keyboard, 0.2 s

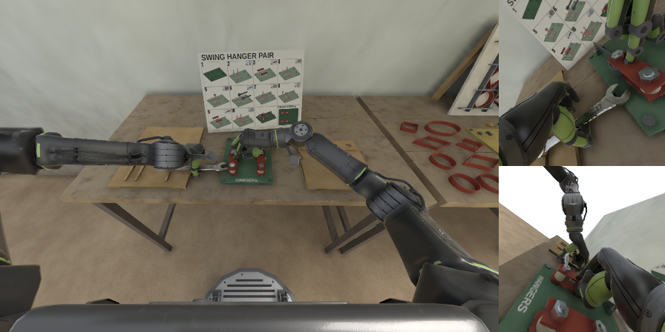R -46 418 394, -62 79 2, -79 -62 1, 0, tips 21 44 80, 17 49 125, 6 44 75, -10 40 66, -22 38 60. L -176 470 396, 0 100 10, -4 10 -99, 30, tips 16 -16 107, 16 -78 108, 6 -43 74, -10 -41 66, -22 -39 59. Base. Head 0 50. Camera 462, 0 77 64, 100 0 0

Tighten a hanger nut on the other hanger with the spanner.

R> index 0 1 0 L> s6 x1 thumb 0 -1 0
